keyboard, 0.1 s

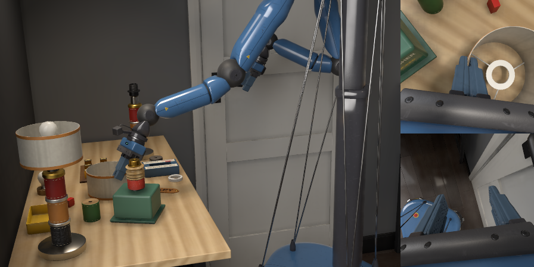R 181 415 2315, -48 87 12, -10 -19 98, 68. L -295 577 1632, -47 83 -31, -55 0 84, 4. Base. Camera 659, -1 26 96, 100 4 0

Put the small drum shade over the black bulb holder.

L> r5
